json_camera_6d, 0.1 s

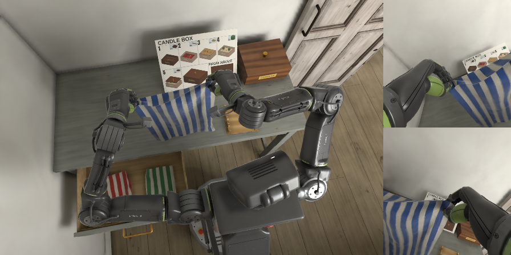R 66 -142 834, -37 -2 93, -13 -99 -8, 0, tips 18 45 122, 24 56 126, 6 50 123, -10 43 56, -22 42 51. L -199 -88 838, 15 -7 99, 25 97 3, 0, tips 17 -43 122, 23 -57 125, 6 -54 124, -10 -43 56, -22 -41 51. Base. Camera 2052, -2 -36 -93
{"right": {"position": [0.066, -0.142, 0.834], "rotation": [-0.920, 0.145, -0.365, -0.126, -0.989, -0.075], "gripper": 0.000, "thumb": [0.018, 0.045, 0.122], "index": [0.024, 0.056, 0.126], "middle": [0.006, 0.050, 0.123], "ring": [-0.010, 0.043, 0.056], "little": [-0.022, 0.042, 0.051]}, "left": {"position": [-0.199, -0.088, 0.838], "rotation": [0.956, -0.242, -0.165, 0.249, 0.968, 0.028], "gripper": 0.000, "thumb": [0.017, -0.043, 0.122], "index": [0.023, -0.057, 0.125], "middle": [0.006, -0.054, 0.124], "ring": [-0.010, -0.043, 0.056], "little": [-0.022, -0.041, 0.051]}, "base": [0.000, 0.000, 0.000]}

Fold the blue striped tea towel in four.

{"right": {"position": [0.066, -0.142, 0.834], "rotation": [-0.920, 0.145, -0.365, -0.126, -0.989, -0.076], "gripper": 0.000, "thumb": [0.018, 0.062, 0.114], "index": [0.021, 0.043, 0.120], "middle": [0.005, 0.044, 0.120], "ring": [-0.010, 0.043, 0.056], "little": [-0.022, 0.042, 0.051]}, "left": {"position": [-0.199, -0.089, 0.838], "rotation": [0.956, -0.241, -0.165, 0.249, 0.968, 0.028], "gripper": 0.000, "thumb": [0.018, -0.061, 0.114], "index": [0.021, -0.046, 0.120], "middle": [0.005, -0.047, 0.120], "ring": [-0.010, -0.043, 0.056], "little": [-0.022, -0.041, 0.051]}, "base": [0.000, 0.000, 0.000]}
